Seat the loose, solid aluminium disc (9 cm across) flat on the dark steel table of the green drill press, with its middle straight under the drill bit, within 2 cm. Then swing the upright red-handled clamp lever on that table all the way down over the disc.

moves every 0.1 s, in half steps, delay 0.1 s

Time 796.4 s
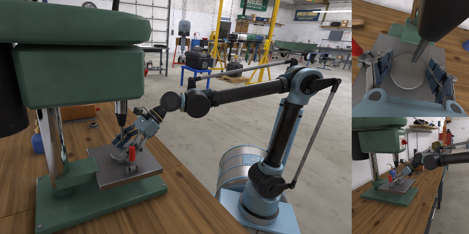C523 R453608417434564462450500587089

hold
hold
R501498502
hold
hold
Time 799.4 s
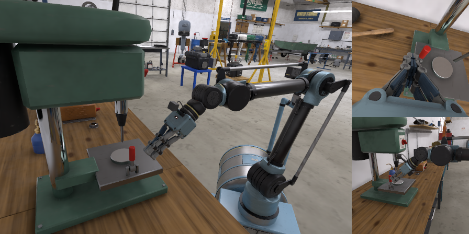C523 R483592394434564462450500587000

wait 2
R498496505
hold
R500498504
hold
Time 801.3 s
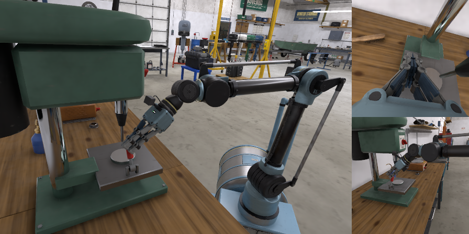C523 R465590398434565461450501587000

R479528542
R482534538
R485534531
R488532523
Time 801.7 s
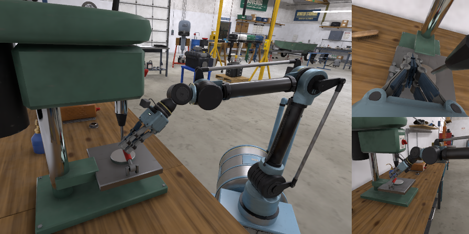C523 R460596405434564461450501586000

R494526516
R496522511
R499512507
hold
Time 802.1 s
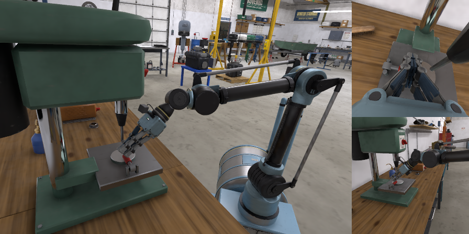C523 R459601408434564461450500587000

hold
hold
R506490508
R517474514
R542458525
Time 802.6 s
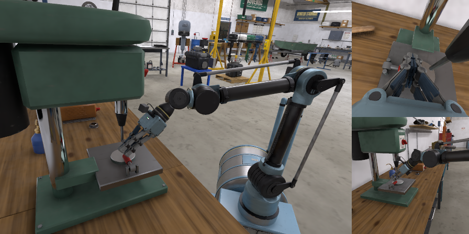C523 R460599409434564462450500587000

R563452538500500500540
R581452550500500500540
R588456555500500500540
R589460555500500500540
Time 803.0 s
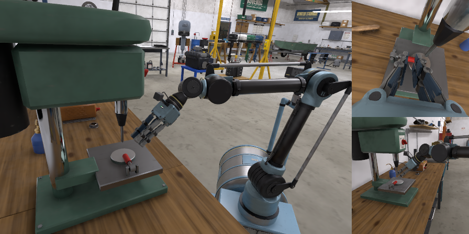C523 R475590417434565462450500587041

R586464552500500500540
R574470544500500500540
R559474540500500500540
R541482528500500500527
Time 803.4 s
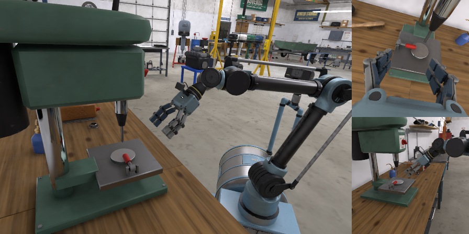C523 R489584425434565462450500587095

R527488521
R514494511
hold
hold
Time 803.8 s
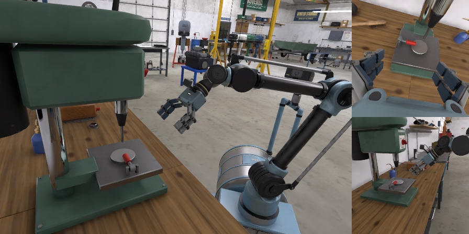C523 R494582428434564462450500587120

R500500504
hold
hold
hold
hold
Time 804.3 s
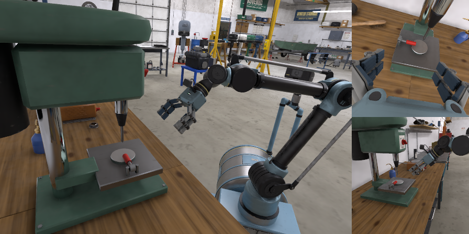C523 R494582428434565462450500587120

hold
hold
hold
hold
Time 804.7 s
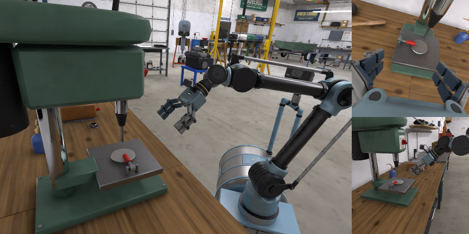C523 R494582428434565462450500587120

done
